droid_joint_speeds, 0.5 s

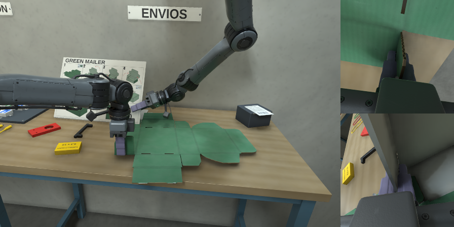R joints 28 40 -79 70 -8 31 63, 433 -102 65, 28 88 -39, 75 -45 -49, 8. L joints -10 18 -63 102 3 -83 -49, 153 11 32, -1 1 -100, -94 34 1, 8. Torso joints 689. Base. Camera -491 109 435, 85 -36 -38, -38 -92 3

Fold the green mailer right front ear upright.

[0.00, -0.02, 0.00, -0.04, 0.00, 0.01, -0.01, 1.00, -0.07, -0.09, 0.15, 0.05, -0.06, -0.18, -0.09, 1.00, -0.001, 0.000, 0.000, 0.000]
